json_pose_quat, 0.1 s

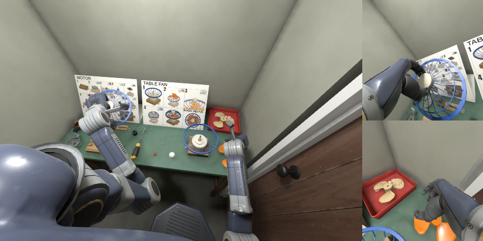R 553 -144 104, 48 28 -83, 50 -87 0, 33, tips 15 13 124, 15 80 125, 6 43 74, -10 40 66, -21 39 60. L 437 499 291, 42 34 -84, -57 -62 -54, 38, tips 15 -20 124, 23 -73 125, 7 -72 126, -10 -43 56, -22 -42 51. Base. Camera 106 23 741, 60 18 -78, 29 -96 0
{"right": {"position": [0.553, -0.144, 0.104], "rotation": [0.075, -0.925, -0.247, -0.279], "gripper": 0.033, "thumb": [0.015, 0.013, 0.124], "index": [0.015, 0.080, 0.125], "middle": [0.006, 0.043, 0.074], "ring": [-0.010, 0.040, 0.066], "little": [-0.021, 0.039, 0.060]}, "left": {"position": [0.437, 0.499, 0.291], "rotation": [0.248, -0.889, 0.360, -0.137], "gripper": 0.038, "thumb": [0.015, -0.020, 0.124], "index": [0.023, -0.073, 0.125], "middle": [0.007, -0.072, 0.126], "ring": [-0.010, -0.043, 0.056], "little": [-0.022, -0.042, 0.051]}, "base": [0.000, 0.000, 0.000]}

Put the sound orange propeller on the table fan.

{"right": {"position": [0.508, -0.157, 0.092], "rotation": [0.058, -0.939, -0.195, -0.279], "little": [-0.021, 0.039, 0.059]}, "left": {"rotation": [0.248, -0.889, 0.360, -0.138], "gripper": 0.022, "thumb": [0.019, -0.063, 0.107], "index": [0.021, -0.050, 0.118], "middle": [0.006, -0.052, 0.119], "little": [-0.021, -0.042, 0.051]}}
